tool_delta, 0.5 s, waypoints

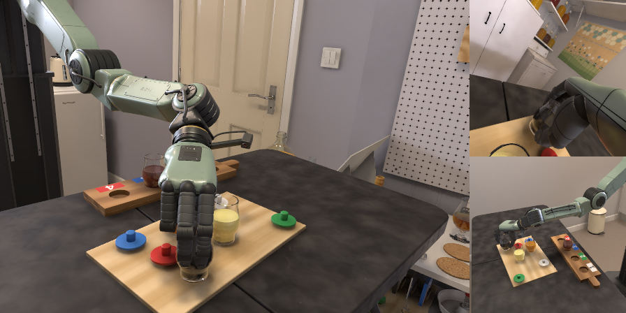R -37 298 435, 1 94 -34, 2 -34 -94, 49, tips 20 18 149, 31 86 150, 8 86 150, -13 49 74. Camera 1293, 2 32 95, 100 -7 0

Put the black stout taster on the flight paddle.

R479497425499500500485t500515498i499493499m500495498r500502494
